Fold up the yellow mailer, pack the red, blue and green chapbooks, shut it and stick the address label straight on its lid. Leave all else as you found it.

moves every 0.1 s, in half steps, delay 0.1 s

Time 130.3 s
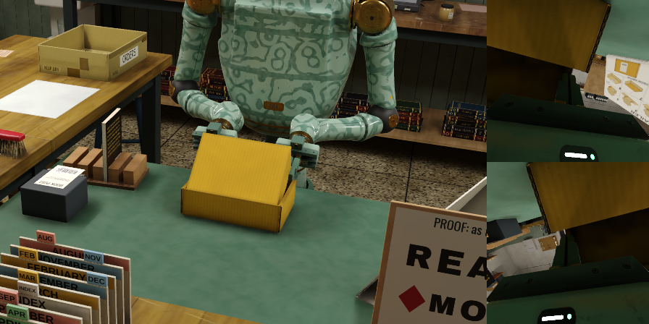C525 R484687651472521406595495471002e464679766 L537688638475521405597505475002e612679729

hold
hold
L500500500500500500500
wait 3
L502498501499500502515
hold
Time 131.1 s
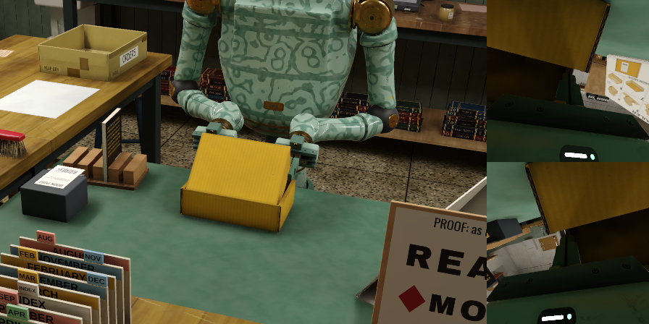C525 R484687651472521406595495470002e464679766 L537688638474521406597504475002e612679728

hold
L504500511500496500500
L511496529
L527488538503504497500
L544478534507514490500
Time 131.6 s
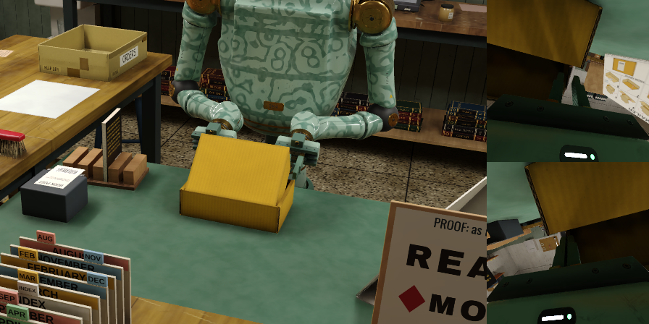C525 R483687651471522407595495470002e464679766 L539687642475521405597505476017e612679732

L550474515512522481500e593468473
L554470491516528474500e602456436
L550468471515530470500e596446409
L546464459514528467500e581438394
L541460450514526467500
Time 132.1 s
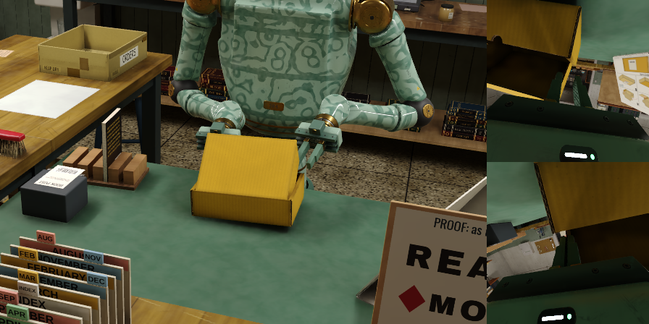C525 R488687651477522405597493475002e464679766 L547682643456540420586493449022e634670720

L539458445513524464503
R499500502500500500500 L499500502499498502500
R501500503 L497510516494486513500
hold
L506494496
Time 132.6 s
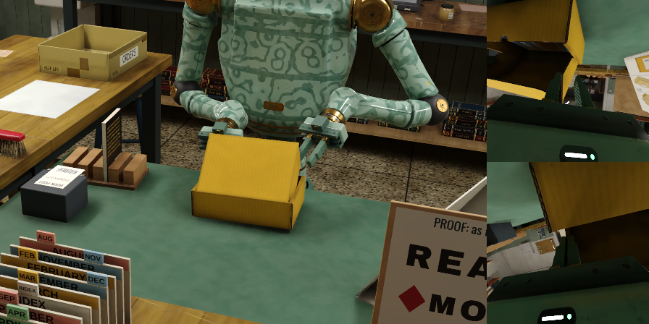C525 R489686651477522405597493475002e466679766 L547679641450549429578490438026e640663708

L504502495498498499497
L503500497498496499510
R497498501 L503504499494490504500
R500498500498500499500 L500512500492484509500
R503498499499500502500 L501518503491478511500
